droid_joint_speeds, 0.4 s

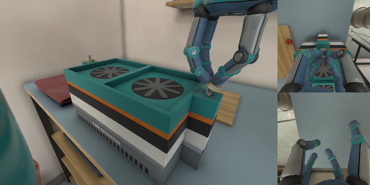R joints 87 44 -59 110 97 -101 121, 397 -115 229, 0 0 -100, 80 -61 0, 20, tips 0 -20 123, 75 0 122, 0 14 124, -32 0 123. L joints 90 50 -71 124 -81 88 -35, 337 121 184, -1 -1 -100, -62 -78 1, 9, tips 0 9 121, 10 0 120, 0 -13 121, -12 0 122. Torso joints 422. Base. Head 47 27. Camera 139 67 244, 61 65 -45, 73 -68 0

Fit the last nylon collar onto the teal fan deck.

[0.00, 0.00, 0.00, 0.00, 0.00, 0.00, 0.00, 0.84, 0.000, 0.000, 0.000, 0.000, 0.000, 0.000, 0.000, 0.000, 0.000, 0.000, 0.000, 0.000, 0.00, 0.00, 0.00, 0.00, 0.00, 0.00, 0.00, 0.65, 0.000, 0.030, 0.001, 0.025, 0.000, 0.003, 0.000, -0.028, 0.004, -0.030, 0.000, 0.002, 0.000, 0.000, 0.000, 0.000, 0.00, 0.00]
